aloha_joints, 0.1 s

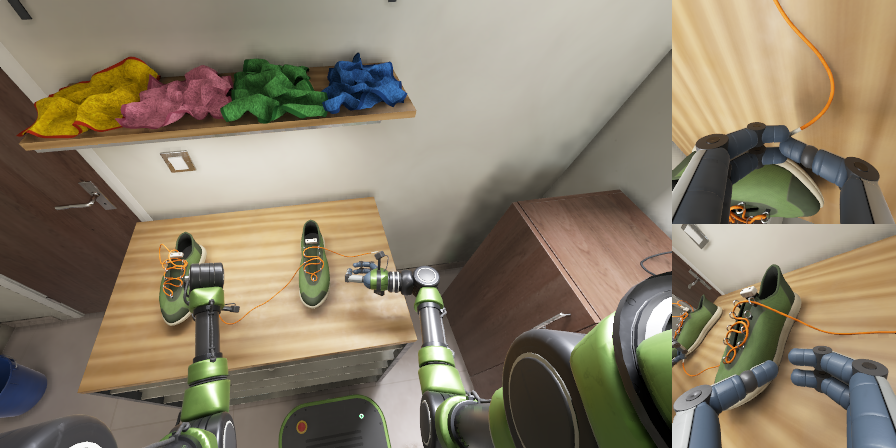R joints 15 -5 85 83 -90 29, 520 -122 972, 65 58 -50, 41 -81 -42, 10, tips 0 -14 130, 12 13 131, -12 13 131. L joints 6 -1 97 -22 -111 -20, 474 317 925, 36 17 -92, -91 28 -31, 0, tips 0 5 128, 12 -4 131, -12 -3 130. Torso joints 788. Base. Camera 106 -11 1785, 59 -9 -80, -15 -99 0
[0.099, -0.012, 1.685, -0.379, -1.942, -0.354, 0.00, 0.000, 0.005, 0.128, 0.012, -0.004, 0.131, -0.012, -0.003, 0.130, 0.265, -0.089, 1.478, 1.454, -1.576, 0.515, 0.08, 0.000, -0.014, 0.130, 0.012, 0.013, 0.131, -0.012, 0.013, 0.131, 0.788, 0.000, 0.000, 0.000]

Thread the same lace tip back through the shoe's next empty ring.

[-0.036, 0.121, 1.497, -0.582, -1.951, -0.732, 0.00, 0.000, 0.002, 0.127, 0.012, -0.001, 0.129, -0.012, 0.000, 0.128, 0.265, -0.088, 1.477, 1.454, -1.577, 0.514, 0.08, 0.000, -0.014, 0.130, 0.012, 0.013, 0.131, -0.012, 0.014, 0.131, 0.788, 0.000, 0.000, 0.000]
